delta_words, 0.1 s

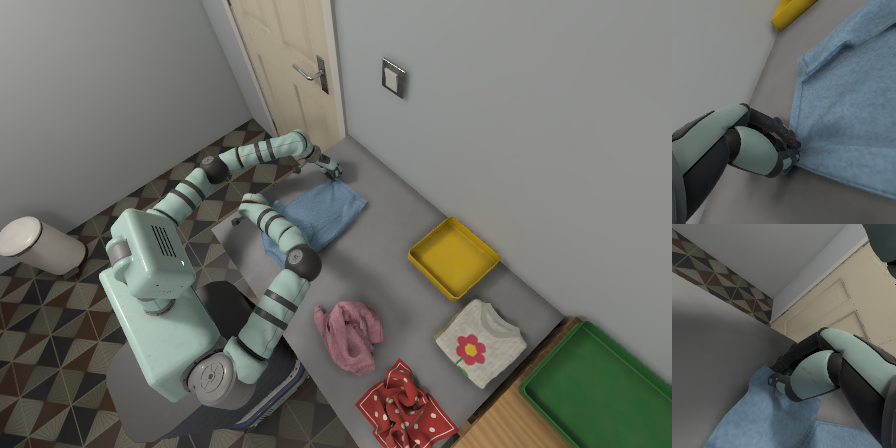R -373 970 590, 0 100 0, -23 0 97, 0, tips 15 36 103, 19 48 105, 4 43 103. L -119 970 721, 4 100 -1, -99 4 13, 0, tips 15 -36 103, 23 -44 104, 4 -47 104. Base. Camera 983, -10 88 47, 99 11 0

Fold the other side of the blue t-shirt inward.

R right 1 up 2 tipaway 0t501521489i498482492m500495497 L right 0t501478489i493513494m500506497 B500500500
